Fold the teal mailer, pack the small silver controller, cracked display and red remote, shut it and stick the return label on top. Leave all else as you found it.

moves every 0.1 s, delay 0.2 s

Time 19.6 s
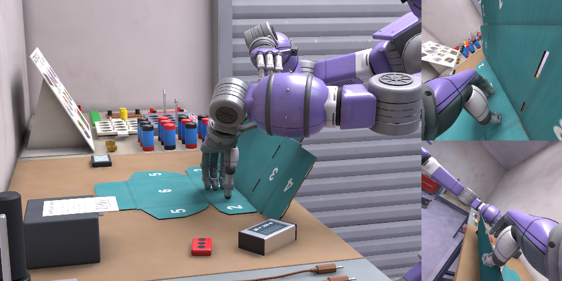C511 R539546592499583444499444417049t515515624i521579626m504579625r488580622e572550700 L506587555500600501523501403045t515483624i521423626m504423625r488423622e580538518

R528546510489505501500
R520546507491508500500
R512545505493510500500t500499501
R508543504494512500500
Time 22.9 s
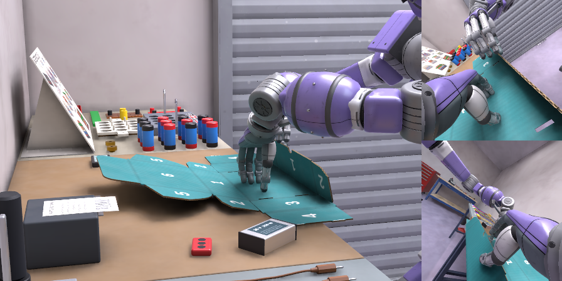C511 R539571591497581441494441419051t519513625i521579626m504579625r488580622e578560700 L525587567499600500523500403045t513483624i521424625m504423625r488423622e590539503

R484521497500503501500t491502499
R487523496500503501500t487500500 L502514499i501495501
Rt485494501
R498510497500500501500t483488502 Lt504498501
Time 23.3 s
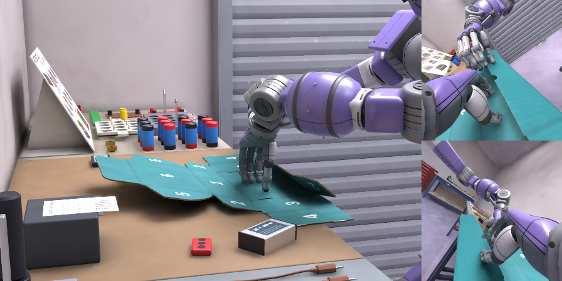C511 R530576590495581441491441420040t523525622i521579626m504579625r488580622e576564695 L526587567499600500524501403045t516484624i521424625m504423625r488423622e590540503

R506497499500497501500t481485502
R513487501500496501500t481482501
R519485504499496501500t485483500e505490513 Lt503498500i501500500
R525489506t492487499 Li500501500
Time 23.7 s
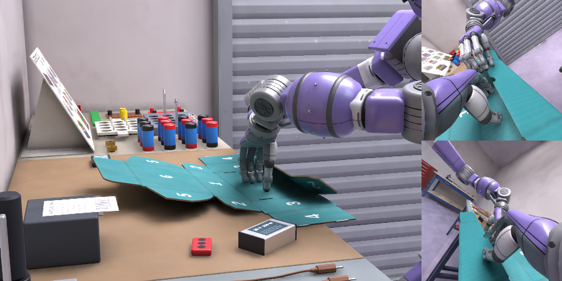C511 R531576590495581442492442419040t516524623i521579626m504579625r488580622e576563695 L526587567499600501523501403047t517483625i521420626m504423625r488423622e590540503

R527495508498500500500t498492499 Lt502498500i500501500
R524499511498501500500t502496500 Lt501498500i500502500
R514502520498499500500t505500500
R503503528498497500500t508504501 Lt501498500i500503499
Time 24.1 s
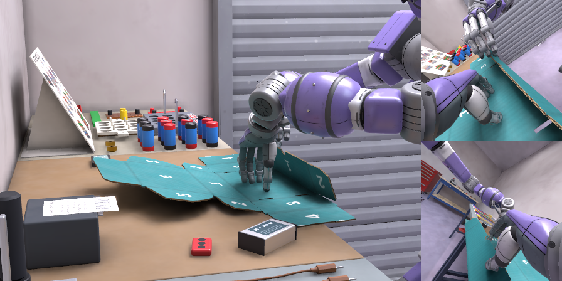C511 R543570593496580440495440420058t503507623i521579626m504579625r488580622e582558704 L526587567499600501523501403047t517483625i522420626m504423625r488423622e590540503

R496504533499495499500t509507501 Lt500498500
R494503534499493499500t507507501 Lt499497500
R493503532500492500500 Lt499492499i499505500m500502500
R494503525500493500500 Lt499485498i499508500m500503500
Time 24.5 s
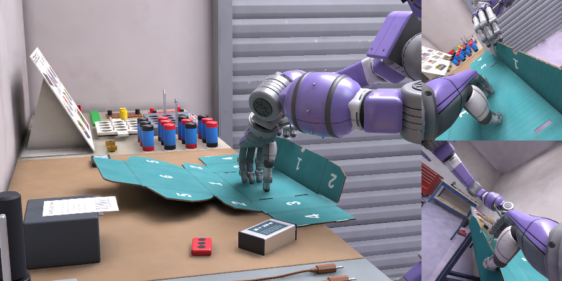C511 R544571606499579439498439421054t512511624i521579626m504579625r488580622e589556711 L526587567500600500523500403047t517484624i522420625m504423625r488423622e590540503

R496502513e500496502 Lt500480496i499511499m500505499
Lt500482497
Lt500492499m500501500
Lt499515503i501500501m500495501
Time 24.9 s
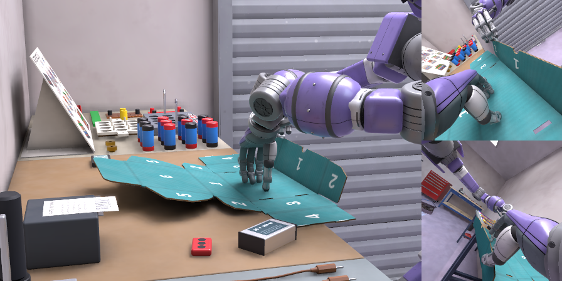C511 R543572614503578438505438422050t515514625i521579626m504579625r488580622e591555712 L526587568500600501523501403032t516472622i520422625m504427624r488423622e590540503

hold
Lt499518502m500495501
R499501499 Lt499519502i501500501m500496501
Lt499520502
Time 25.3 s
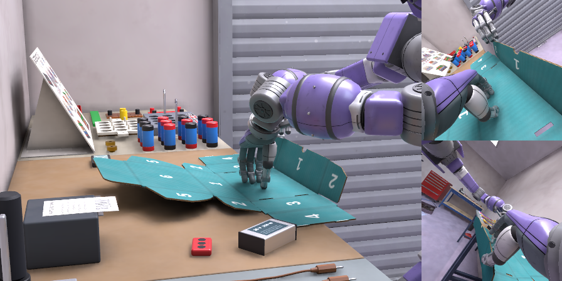C511 R543572614503579438505438422050t515514625i521579626m504579625r488580622e590555712 L526587568499600502523502403032t516471622i521423625m504425625r488423622e590540503

Lt498519502
R499501499 Lt498518502m500498501
Lt498517501
hold
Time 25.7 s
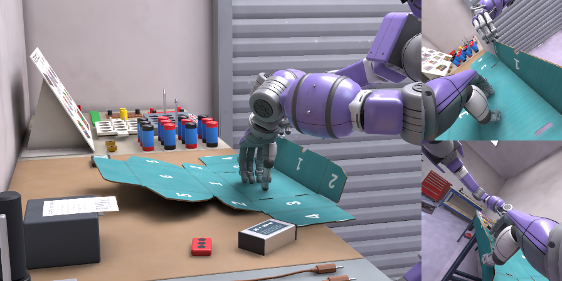C511 R543572614503579438505438422050t515514625i521579626m504579625r488580622e590555712 L526587568499600502523502403042t516479623i521423625m504423625r488423622e590540503

R489501501500495500500
R477502502500490500500
R471500494501491500500
R470494483 Lt499506501
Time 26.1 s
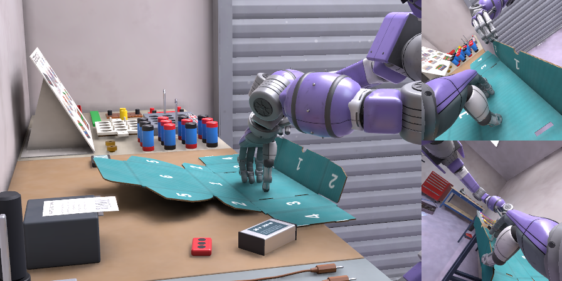C511 R541572615505578438507438422050t515514625i521579626m504579625r488580622e589557710 L526587568499600501523501403050t515487624i521423626m504422625r488423622e590540503

R478492472t499500499 Lt499504501m500500501
R488494465500500500500 Lt500501500
R501497463t498503499e487503483 Lt500499500i500501500
R513501466t498504500e495503491 Lt500497500
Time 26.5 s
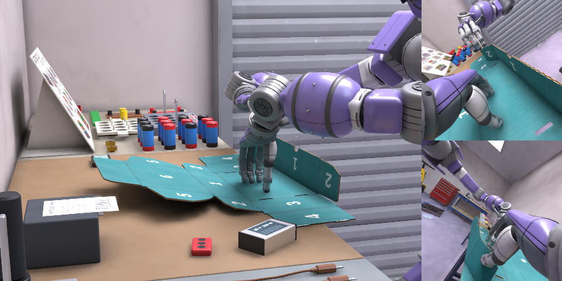C511 R530570608510579439513439422053t516512625i521579626m504579625r488580622e576562698 L526587568499600500523501403054t514492625i521423626m504422626r488423622e590540503

R519504473t498505500e501505497 Lt500495500m500501500
R520506483 Lt501494500
R517505491t501503500 Lt501492500i500502500
R512504496 Lt501491500m500502500
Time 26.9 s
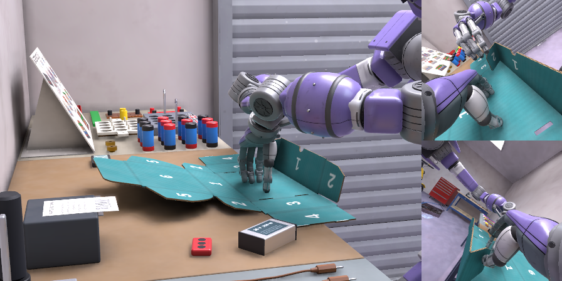C511 R536570593510579440514439422050t513514624i521579626m504579625r488580622e573564692 L526587567499600501523501403055t514491625i521422626m504421625r488423622e590540503

R496500503 Lt501490500i500503500m500503500
R477495511t502501500 Lt501488500
R471490521 Lt502487499i500504500
R476488529t502499500 Lt502486499m500503500
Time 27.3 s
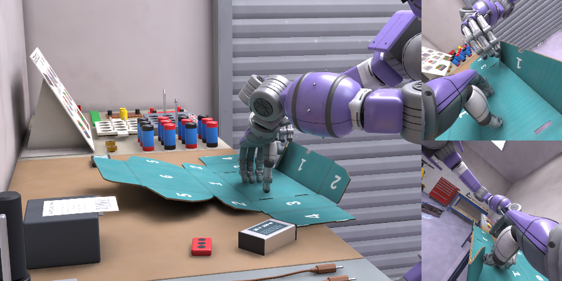C511 R538570593510579439514439422048t514516624i521579626m504579625r488580622e573564693 L526587567499600500523501403054t514490625i521421626m504422625r488423622e590540503

R482491531t500498500 Lt502485499i500505500
R484495530500502500500e503490511 Lt502486499
R472499523501505500500e497491503 Lt502487499i500506500
R455503515502508500500e488494490
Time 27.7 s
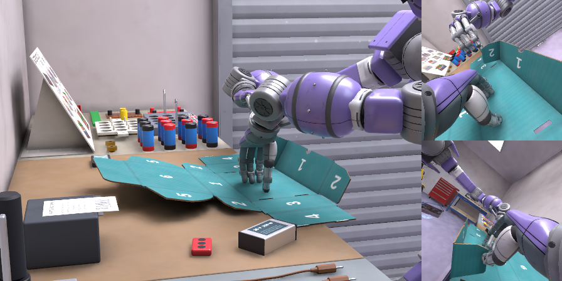C511 R528566605510579439513438422049t515515624i521579626m504579625r488580622e573560696 L526587567499600501523501403048t515485624i521421626m504424625r488423622e590540503

R447506506502510500500e481495481 Li500507500
R446507501503511500500 Lt501492499i500507499m500499500
R451508497504511500500 Lt501494499m500498500
R454509495506511500500 Lt500496500i500507499
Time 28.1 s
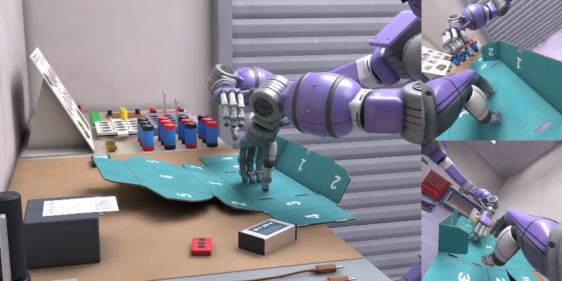C511 R512567611504580440505440421050t515515624i521579626m504579625r488580622e569559691 L526587567499600501523501403042t515480624i521421626m504425625r488423622e590540503

R458512494507510500500 Lt500498500i500508499
R463515493506508500500 Lt500499500m500498500
R469521492504506500500 Lt500501500
R475526492 Lt500502501
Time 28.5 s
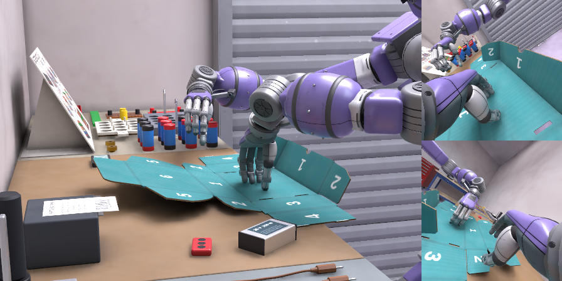C511 R490571610495584447491446416050t515515624i521579626m504579625r488580622e558554677 L526587567499600501523501403038t516477624i521424625m504424625r488423622e590540503

R484526491502501500500 Lt500503501i500505500m500498501
R492522491 Lt500504501
R499513492 Lt499505501
R503502492 Lt499506501i500503500
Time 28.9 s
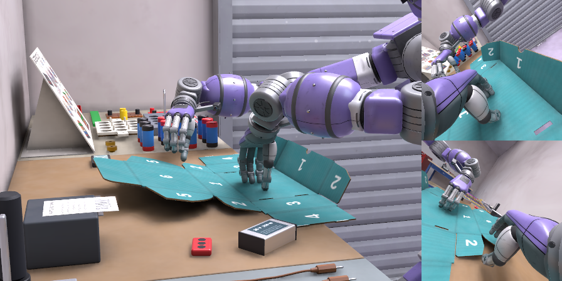C511 R481580607493586449488449415050t515515624i521579626m504579625r488580622e555553667 L526587567500600501523501403039t516478623i521425625m504424625r488423622e590540503

R508491492e506503514 Lt499507502
R512482493498500500500e507502520 Lt499508502m500497501
R516478488497497500500 Lt499509502i500502501
R518478480496492500500t502502501 Lt499510501i500501500
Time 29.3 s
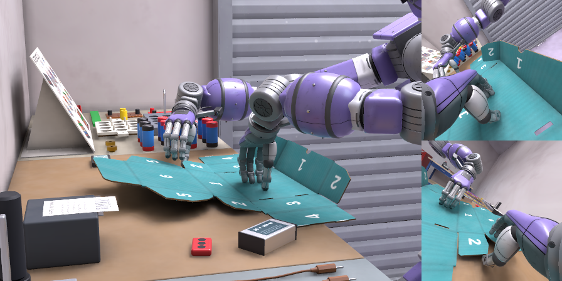C511 R483581603493586450488450415051t514513624i521579626m504579625r488580622e555555668 L526587568499600501523501403039t516478624i521426625m504424625r488423622e590540503

R516482474497489500500 Lt499511501i500499501
R514487469499489500500 Lt499512500i500498500
R513494464500492500500t502503500 Li500497500
R510504464 Lt499513500
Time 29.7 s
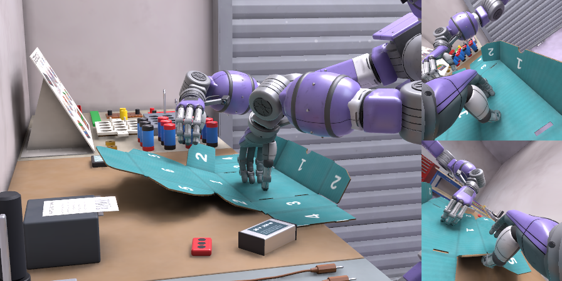C511 R491571594499584445498445416052t514512625i521579626m504579625r488580622e555554667 L526587568500600500523500403039t515478624i521427625m504423625r488423622e590540503

R506511468 Lt499514501i500496501
R502515477t502503500 Lt499515501i500495501
R500515485t501503499 Li500495501
R499513490 Li500494501
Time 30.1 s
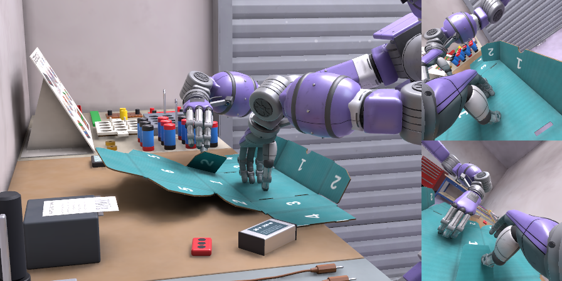C511 R496573580501584446502446416050t515514625i521579626m504579625r488580622e554556660 L526587568499600501523501403042t515482624i521427625m504422625r488423622e590540503

R498501502e499497502 Lt499511501
R497485516e499491513 Lt499509501i500493501m500500501
R495481528t499499500e499490518 Li500493500
R492488533t499498501 Lt499505500i500493500
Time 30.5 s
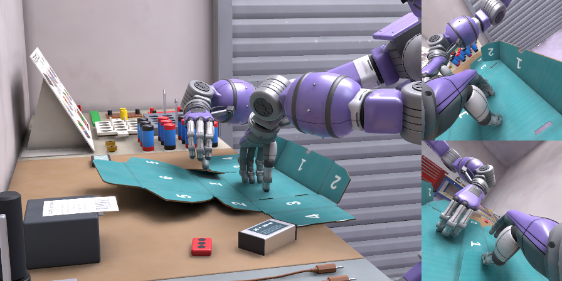C511 R496576578501584446502446416047t516517624i521579626m504579625r488580622e554557659 L526587567499600501523501403048t515487624i521426625m504422625r488423622e590540503

R492495524 Lt500503500i500493500
R495499510t499498500 Lt500501500
Lt500499500m499501500
Lt500497500i500497500
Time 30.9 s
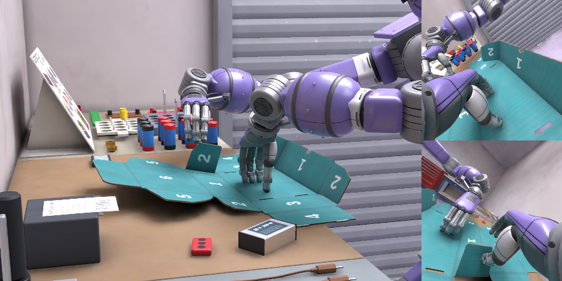C511 R493570590501584445502445416049t515515625i521579626m504579625r488580622e554553666 L526587568499600500523500403054t514491625i521422625m504422625r488423622e590540503

R499500500t500501500i500499500m500499500r500499500 L500513497t500496500i500498500
R502489504t500505500i500497500r500498500 L500498495500497499500t501495500i500499500
R507473508500499500500t500501500i500499500r500499500 L501477492500493499500t501494500i501500500m500502500e505485491
R514474507507496501500t500505500i500497500m500498500r500498500 L503463491500493500500i501502500
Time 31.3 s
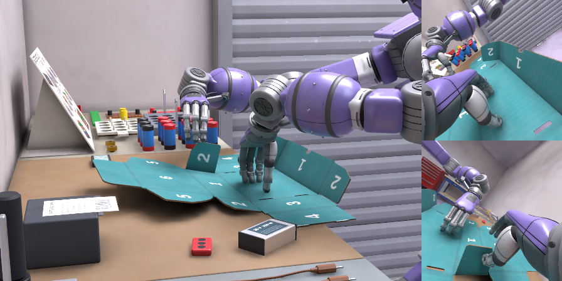C511 R493569590501584446502446416049t515515624i521579626m504579625r488579622e554553667 L526587567500600500523500403054t514489625i521419625m503422625r488423622e590539503

R519489501517492503500t500499500i500499500m500499500r500499500 L507466490i500504500m501500500
R521500494526487504500t500500501m500499500 L510475486
R524504490533484505500t500499500 L514479484
R525506490530487505500e491473482 L518480484501500500500
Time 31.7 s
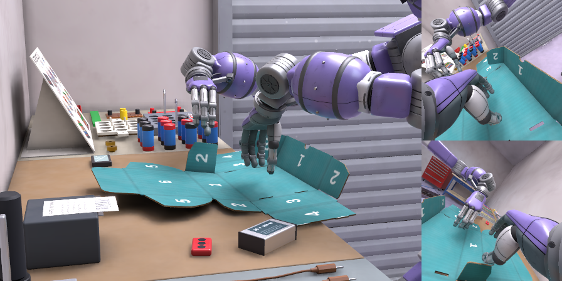C511 R499561593502590456509456410044t515518624i521577626m504577625r488578622e553548669 L528575564500600499531499405047t515484625i521421625m504423625r488423622e593533499

R526508490521491503500 L522479485502500501500
R526518490510495502500 L530476486510498503500
R527529489503498502500 L541473486520495506500e557505465
R526535488499500502500 L551480487526493509500e577510463
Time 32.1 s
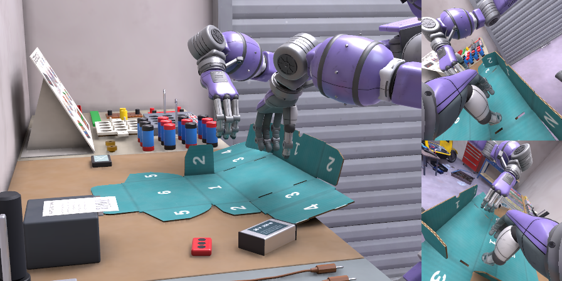C511 R511565590500600499530499404045t515517624i521577626m504577625r488578622e550538663 L537564556498600503531503405046t515484625i521423625m504423625r488423622e605530489

R523535487498500503500 L555491489528494510500e587510471
R517534488498500503500 L550504491526495510500
R510528491499500502500 L539515494520495508500
R504524496500500501500 L525521497514496505500
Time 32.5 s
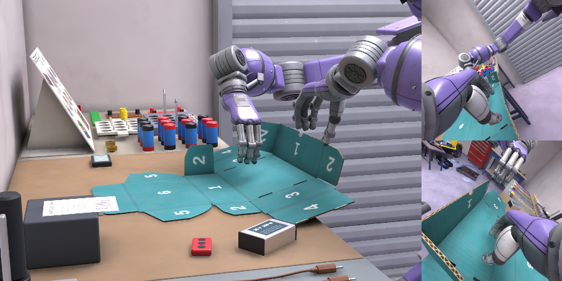C511 R522580584495600499530500405045t515517624i521577626m504577625r488578622e553548667 L559557552482591539536542417046t515484625i521423625m504423625r488423622e641533477

R501518499 L512520499508499503500
R499514500 L504515500504500501500
R499514501501500500500i500502500 L500507499
Ri500503501
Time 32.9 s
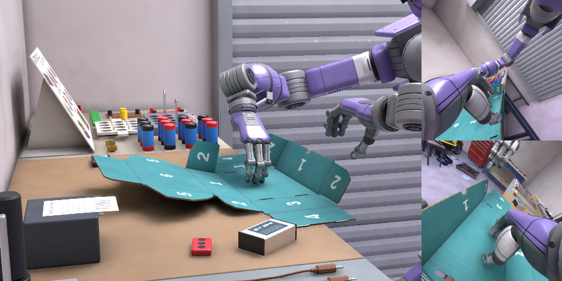C511 R523587582493600497530499405045t515516624i521575625m504577625r488578622e554551667 L568564552474580553535559428046t515484625i521423625m504423625r488423622e652533476

Ri500504501
hold
Ri500505501
Rt500502501 L497501500
Ri500506501
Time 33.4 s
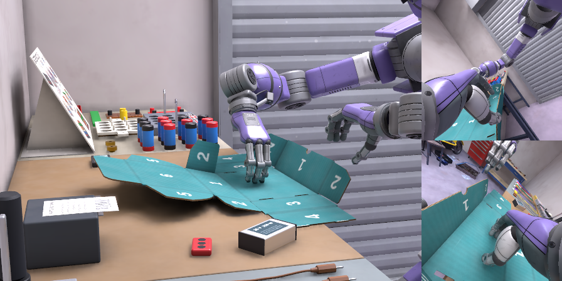C511 R523587582493600497530499405045t515516624i521574625m504577625r488578622e554551667 L569565552474580554535560428046t515484625i521423625m504423625r488423622e652533476

L497501499
Ri500506501
Ri500506501
Ri500507501
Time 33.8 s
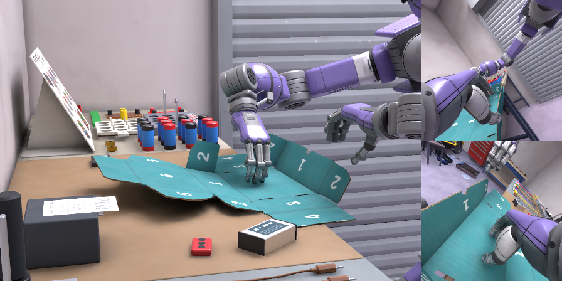C511 R523587582493600498530500405044t515517625i521575625m504577625r488578622e554551667 L568565552474580554535560428046t515484625i521423625m504423625r488423622e652533476

L497506500501500500500
L491521499
R499514501i500508501 L484529497502501501500
L477516495
L471501495
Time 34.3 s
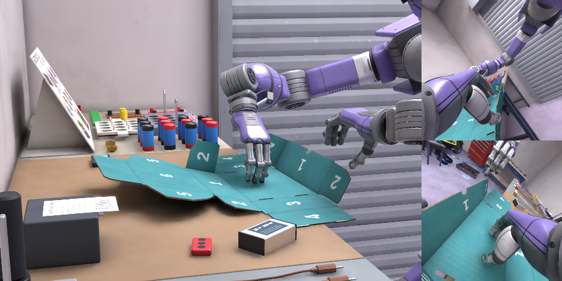C511 R523587582493600498530500405044t515517625i521575625m504577625r488578622e554551667 L567569552474580554535560428046t515484625i521423625m504423625r488423622e650535476

L468490499
Ri500509501 L467487507t499499499e471504504
L471489519e468503506
L477494528t498496499e472503506
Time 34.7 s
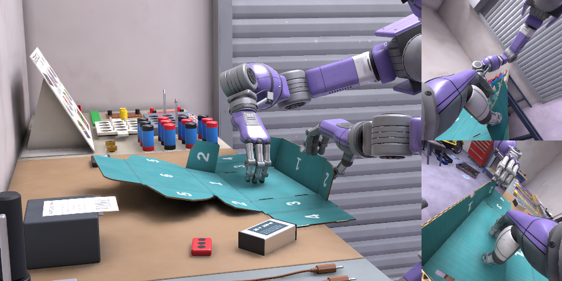C511 R523587582493600498530500405044t515517625i521575625m504577625r488578622e554551667 L555571551474579556534562429047t516485625i521423625m504423625r488423622e641541478

Ri500510501 L486500534t498494500
L496504534t499491500
Rt500500499 L504507529t500492500
L508508520
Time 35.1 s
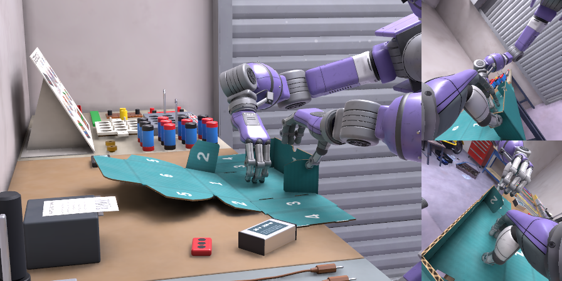C511 R523587582493600498530500405044t515517625i521576625m504577625r488578622e554551667 L546568563474579555534561429048t514486624i521423625m504423625r488423622e626543481

Ri500510501 L508507513t501497500
L503504504t502498500
Ri500511501 L493496488t502500500
Rt500500501 L487490474t502501500
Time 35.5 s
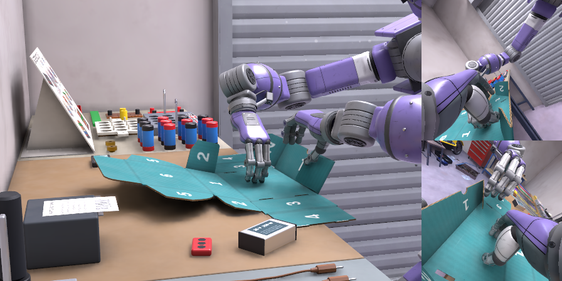C511 R523587582493600496530499405044t515517624i521576625m504577625r488578622e554551667 L549571572473579556534562429042t513480624i521423625m504423625r488423622e625544481

L492487467t502502500
Ri500512501 L500488465t501503500e517490493
Rt500499501 L506492467
L502496468500498499500t499502500
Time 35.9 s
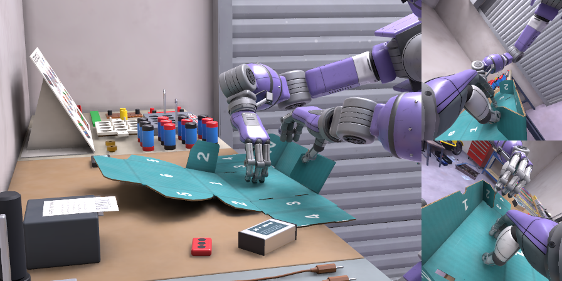C511 R523587582493600497530499405044t515517624i521576625m504577625r488578622e554551667 L546566560473579556534562429043t516481624i521423625m504423625r488423622e630542480

L486501467499495499500
L470505465499493499500
Ri500512501 L458507465499491499500
Rt500498501 L453509468498490498500e476502507
